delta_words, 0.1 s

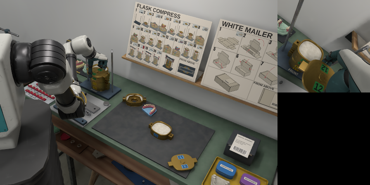R -179 758 1196, 0 100 -1, 56 0 83, 78, tips 15 -1 125, 24 92 125, 6 92 125, -10 43 56, -22 42 51. Base. Camera 934, 3 59 80, 100 -5 0

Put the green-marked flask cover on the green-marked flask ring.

R left 11 down 1 away 60 cw 1 close 15t502529499i499484500m500486499r500500500l500500500 B500500500
